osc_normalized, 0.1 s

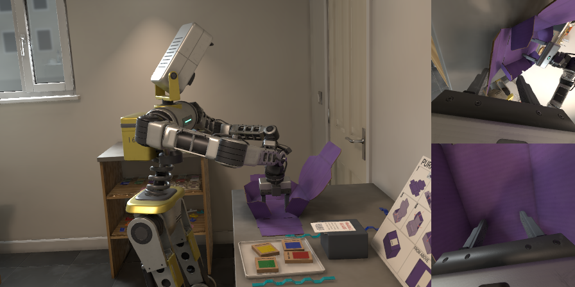R 420 10 16, -4 20 -98, 98 22 0, 70. L 359 277 97, -3 -78 -63, 15 -62 77, 60. Base. Camera 614 -1615 565, -24 96 -18, 97 23 -6

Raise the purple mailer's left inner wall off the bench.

[0.000, 0.000, 0.000, 0.000, 0.000, 0.000, -0.27, 0.024, -0.080, 0.051, 0.043, 0.006, 0.014, -0.09, 0.000, 0.000, 0.000]
